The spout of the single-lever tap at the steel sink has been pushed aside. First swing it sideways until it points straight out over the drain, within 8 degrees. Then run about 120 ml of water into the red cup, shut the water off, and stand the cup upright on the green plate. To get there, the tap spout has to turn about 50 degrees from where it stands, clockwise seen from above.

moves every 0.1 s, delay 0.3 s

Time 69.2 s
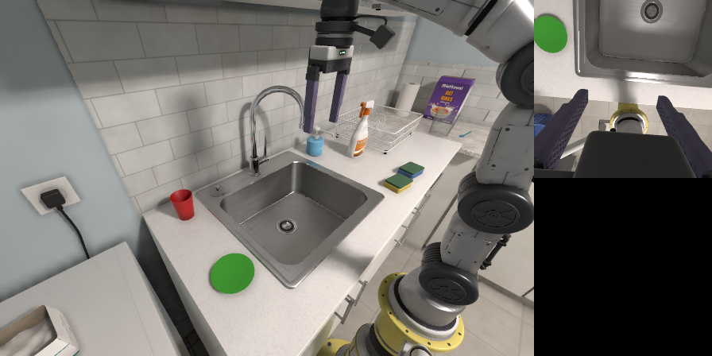C534 R529543361500600500574500567080e582510320

hold
R502502508502499502500
R504505521505498505500
R507507533507497509500
R509508542509496512496
R510509547511496512500
R510510549512496512500
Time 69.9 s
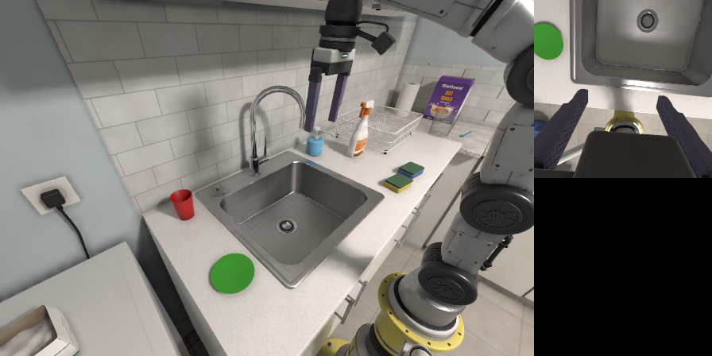C534 R530545367495600504573501569080e584510319

R510509549512496513500
R510509549512496513500
R510509549512496513500
R510509548511495513496
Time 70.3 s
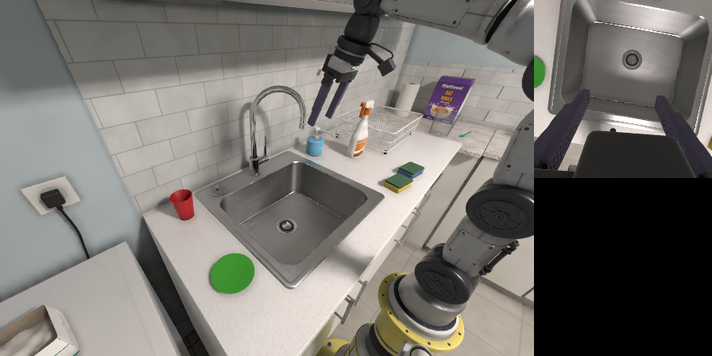C534 R535549388475595519568503574076e588510317

R510508548511495513500
R510508549512496513500
R510508548512497513500
R510509548511497513496
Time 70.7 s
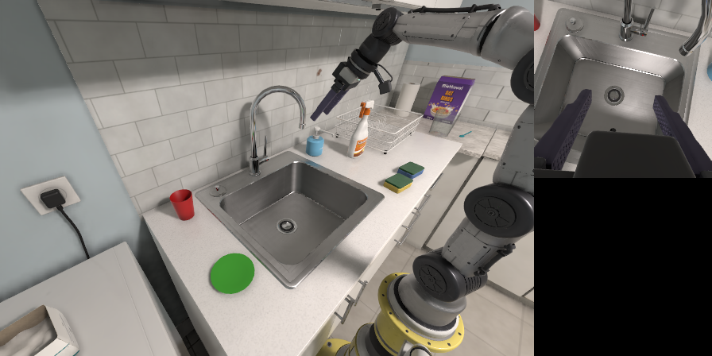C534 R539553409455584531561504579072e589510320

R505511546510496511500
R497514542509497509496
R489516534507498507500
R483519526504499504496
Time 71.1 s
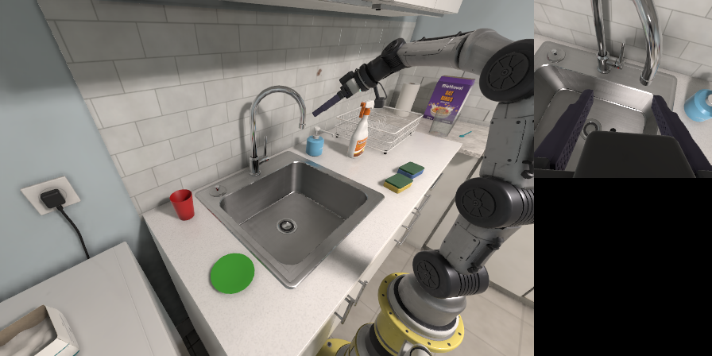C534 R544557431438567541556502583068e590512330

R479520520
R477519516501500501496
R478517513
R482515511500500500496
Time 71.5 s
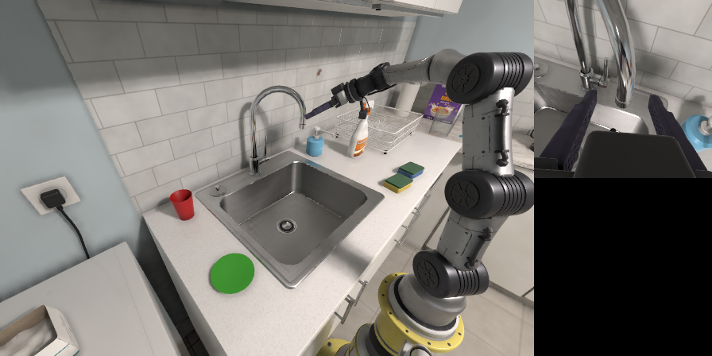C534 R538565445431558544554500584060e589517344

R489509507
R495504503
hold
R500500500500500500496
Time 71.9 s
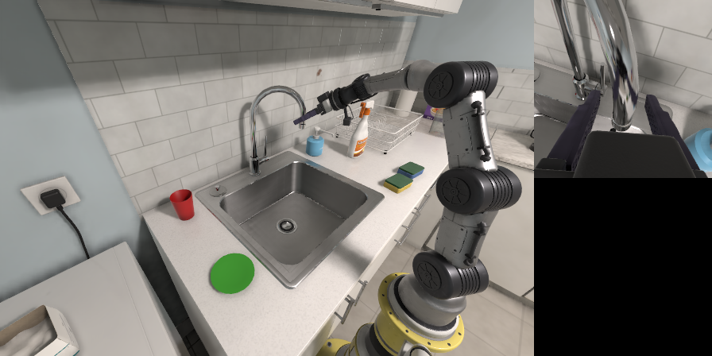C534 R529572450431557544553500585052e585521352

hold
R501500500500500500496
hold
R500499500500500500496
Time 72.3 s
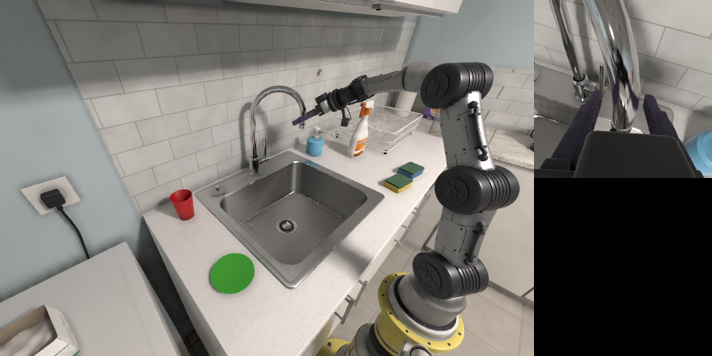C534 R529572451431557544553500585048e585521353

hold
R500500500500500500496
hold
R500500500500500500496
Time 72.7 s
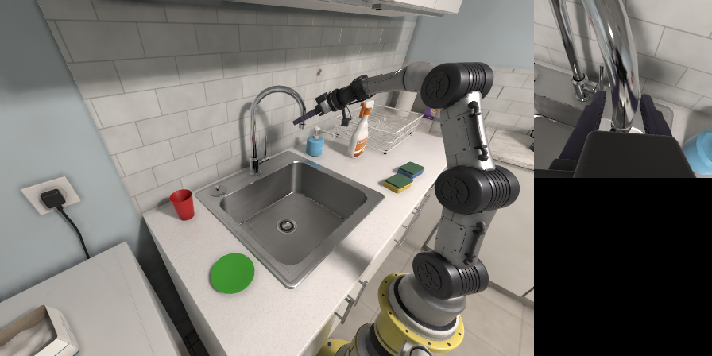C534 R529572451431557544553500585040e585521353

hold
R500500500500500500496
hold
R500500500500500500496
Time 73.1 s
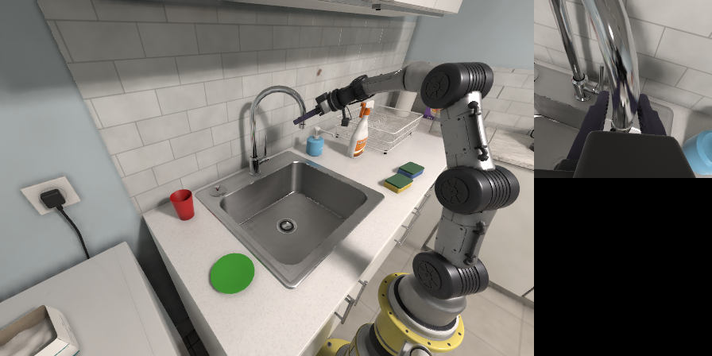C534 R529572451431557544553500585032e585521353

hold
R500500500500500500496
hold
hold
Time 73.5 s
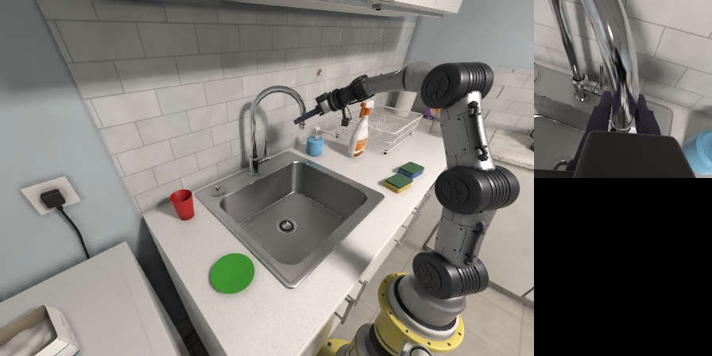C534 R529572451431557544553500585024e585521353

hold
R499500488500503500496
R498500477500507500500
R496500470500508500500
R494500468500507500500
R491500468500507500500
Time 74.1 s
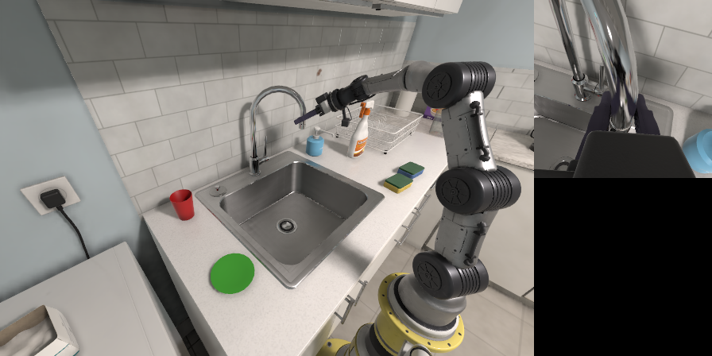C534 R529572449432557545555500583023e585520350

R489500468500507500500
R486500469500506500500
R485500470500506500500
R482500472499506499500
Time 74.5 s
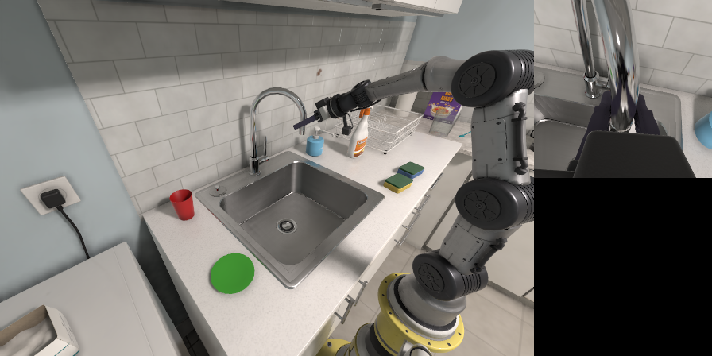C534 R527572436438557554566500575023e585515335

R481501474499506499500
R483500479500505500500
R486500485500503500500
R492500491500501500500
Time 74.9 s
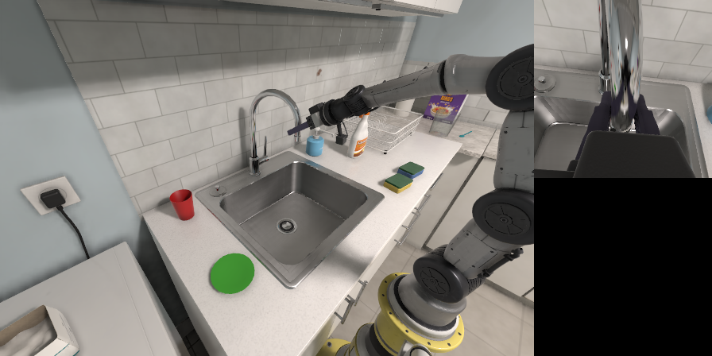C534 R521572423444557560573500568023e586512323

R497500497
hold
hold
R500500500500500500517
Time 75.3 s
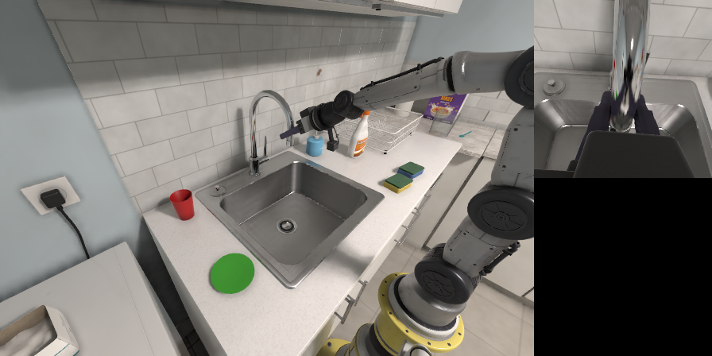C534 R515572416448557563577500564023e586510320

hold
hold
R500500500
R503496495500500500513
R510489487
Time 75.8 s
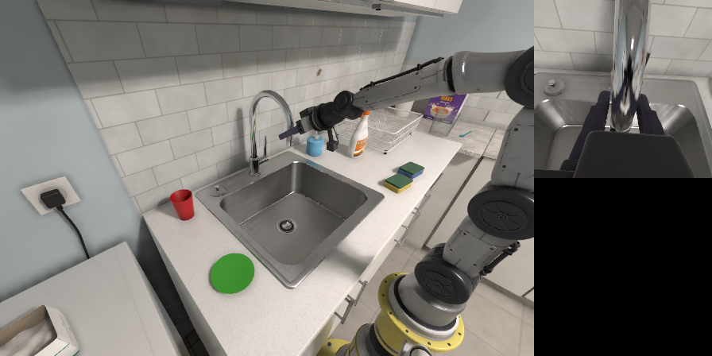C534 R515572416448557563577500564037e586510320

R516482479500500499521
R519478471500499499500
R508484465499496499513
R487499463497493498500
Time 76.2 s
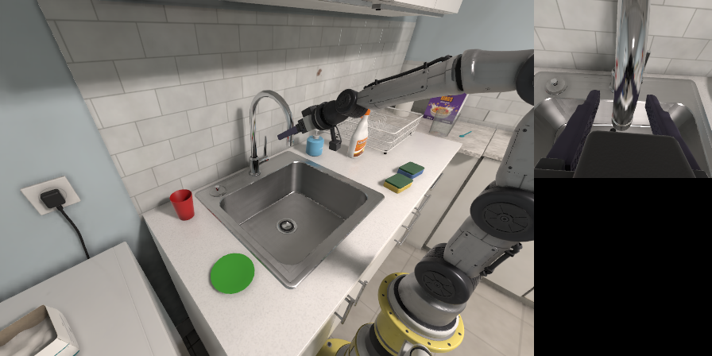C534 R517570413448557563577500564053e589510317

R470512466496492496500
R462518471496491496500
R459520476496491497500
R457522480497491497500
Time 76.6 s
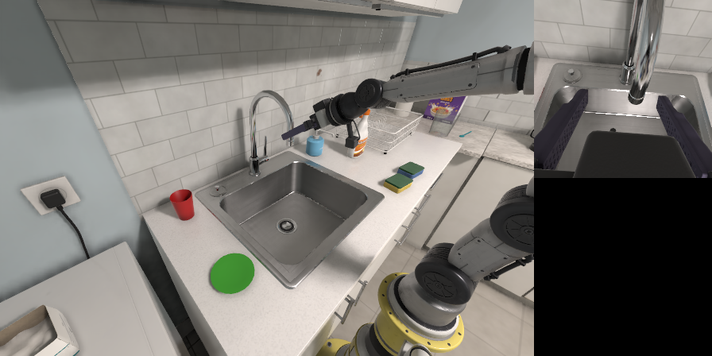C534 R519564398445559559573500568080e597510306

R456522484498492497500
R455522486498493498500
R455521488498493498500
R455521489498493498500
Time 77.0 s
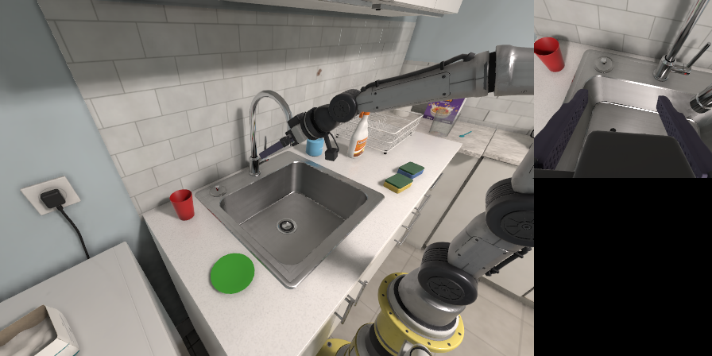C534 R501573388442565549564499577080e591510313

R455522490498493498500
R455522492498493498500
R455522493498494498500
R455521493499494498500
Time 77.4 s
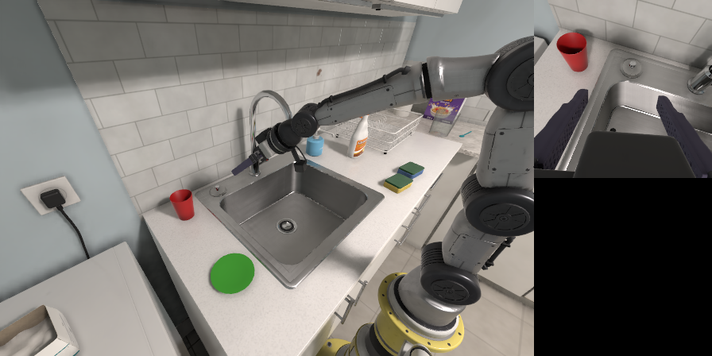C534 R481583382440569541556499583080e576512322

R456521493499494499500
R458520493499494499500
R464517495499495499500
R473513496499496499500
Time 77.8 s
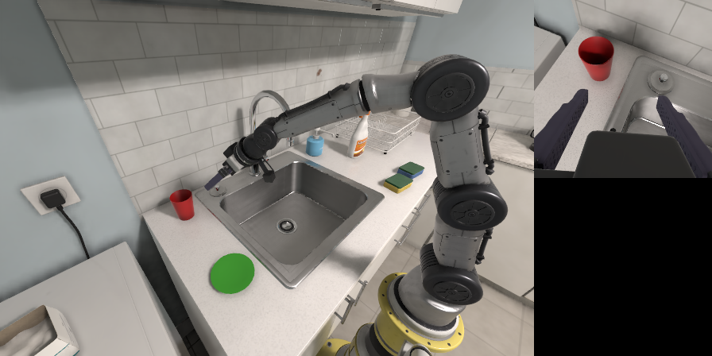C534 R461593379440572533547499588080e558518329

R483508497
R493503499500499500500
hold
hold
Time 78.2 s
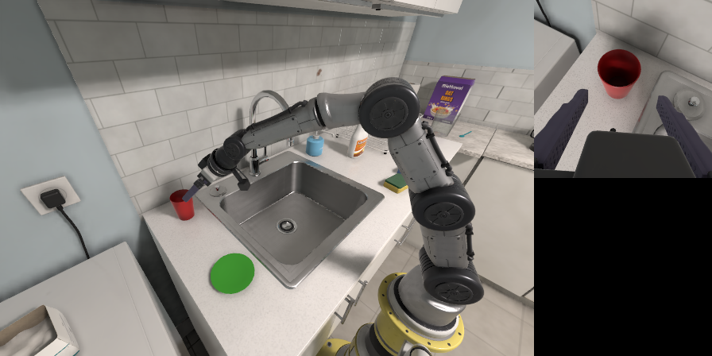C534 R445600377439574527541500591080e545525333

hold
R492509504
R484519507
R480525509
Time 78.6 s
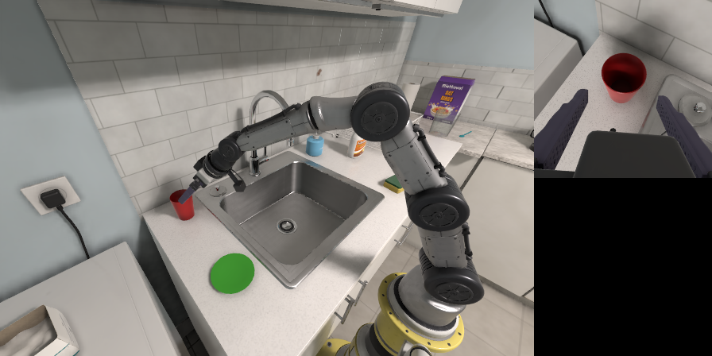C534 R443601377439574527540500592080e543526333

R479525509
R480525509
R482522508
R484519507
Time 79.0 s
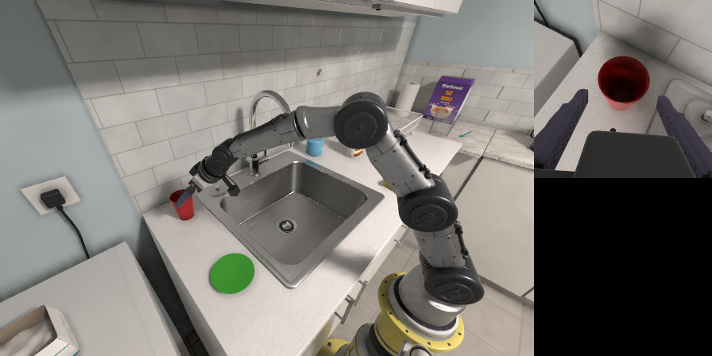C534 R437608379439575527540500592080e537532336

R487515506
R493509503
hold
hold
